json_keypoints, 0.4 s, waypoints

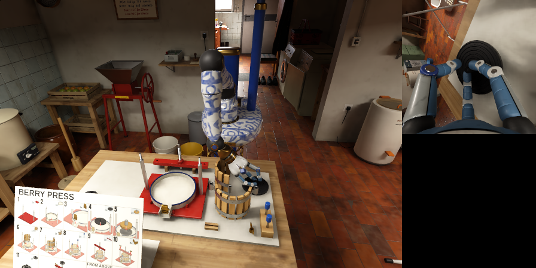R 421 158 844, 7 70 -71, -8 -70 -71, 17, tips 0 -25 147, 11 1 148, -13 3 149. Base. Camera 1187 55 1545, -84 -14 -52, -15 99 -3
{"arm": {"points": [412.3, 73.2, 928.7, 422.7, 170.7, 857.0, 419.9, 144.7, 830.8], "thumb": [0.0, -24.9, 146.5], "index": [10.8, 1.5, 147.7], "middle": [-13.4, 3.3, 148.7]}, "base": [0.0, 0.0, 0.000]}

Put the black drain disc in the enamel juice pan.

{"arm": {"points": [416.3, 71.7, 950.5, 425.6, 164.1, 873.6, 424.1, 148.3, 857.7], "thumb": [0.0, -25.1, 146.6], "index": [-5.4, -0.7, 140.6], "middle": [2.5, 0.5, 141.9]}, "base": [0.5, 0.1, 0.000]}
